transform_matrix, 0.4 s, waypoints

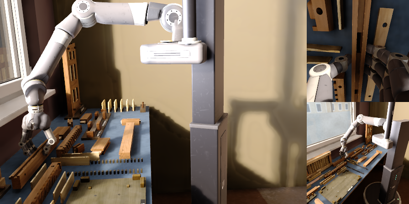R 551 383 69, 3 2 -100, 91 42 4, 24, tips 0 -24 175, 30 23 178, 0 23 178, -30 23 178. Base. Camera -411 1313 529, 40 -89 -21, -92 -40 -4
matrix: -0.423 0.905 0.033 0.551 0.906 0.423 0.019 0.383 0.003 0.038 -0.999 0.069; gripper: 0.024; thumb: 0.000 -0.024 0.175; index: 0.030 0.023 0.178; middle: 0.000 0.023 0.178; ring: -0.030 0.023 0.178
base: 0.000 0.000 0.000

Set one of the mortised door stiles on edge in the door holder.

matrix: -0.423 0.905 0.032 0.559 0.906 0.423 0.018 0.336 0.003 0.037 -0.999 0.130; gripper: 0.009; thumb: 0.000 -0.003 0.166; index: 0.030 0.010 0.174; middle: 0.000 0.010 0.174; ring: -0.030 0.011 0.174
